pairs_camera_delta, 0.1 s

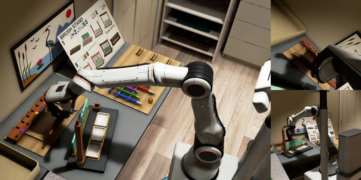R -321 105 1456, -1 62 79, -95 -26 19, 14, tips 21 48 176, 33 82 178, 9 83 178, -14 58 84, -30 58 76. Base. Camera 2159, 7 -68 -73

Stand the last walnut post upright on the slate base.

position x=+18 y=-32 z=-16 rotation rx=-10.0 ry=-0.7 rz=+0.2 grip=-14 thumb thumb_x=+3 thumb_y=+30 thumb_z=-11 index index_x=-2 index_y=-15 index_z=-6 middle middle_x=-1 middle_y=-13 middle_z=-6 ring ring_x=+0 ring_y=+1 ring_z=-3 little little_x=+0 little_y=+1 little_z=-2 | base forward=+0 left=+0 turn_left=+0.0
